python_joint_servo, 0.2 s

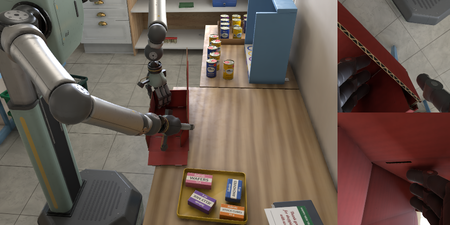R joints 75 48 -125 103 7 -2 -36, 534 -75 838, 40 72 -58, -92 35 -20, 50, tips 0 -38 145, 23 26 143, 0 30 147, -23 30 147. L joints 84 27 -111 113 -70 -13 131, 403 105 838, -1 0 -100, -73 68 1, 64, tips 0 42 144, 23 -40 147, 0 -40 147, -23 -42 147. Torso joints 776. Base. Camera 647 -1095 1642, -13 80 -58, 99 12 -5
right.servo_j([1.308, 0.842, -2.177, 1.794, 0.126, -0.041, -0.625])
right.gripper.move(0.050)
right.move_thumb(0.000, -0.038, 0.145)
right.move_index(0.023, 0.026, 0.143)
right.move_middle(0.000, 0.030, 0.147)
right.move_ring(-0.023, 0.030, 0.147)
left.servo_j([1.467, 0.477, -1.931, 1.972, -1.227, -0.231, 2.295])
left.gripper.move(0.064)
left.move_thumb(0.000, 0.042, 0.144)
left.move_index(0.023, -0.040, 0.147)
left.move_middle(0.000, -0.040, 0.147)
left.move_ring(-0.023, -0.042, 0.147)
torso.move(0.776)
base.move(0.000, 0.000, 0.000)

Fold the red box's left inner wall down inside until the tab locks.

right.servo_j([1.282, 0.833, -2.182, 1.772, 0.148, -0.050, -0.641])
right.gripper.move(0.047)
right.move_thumb(0.000, -0.034, 0.145)
right.move_index(0.023, 0.030, 0.146)
left.servo_j([1.468, 0.475, -1.929, 1.968, -1.229, -0.226, 2.295])
left.move_ring(-0.023, -0.038, 0.147)
torso.move(0.775)
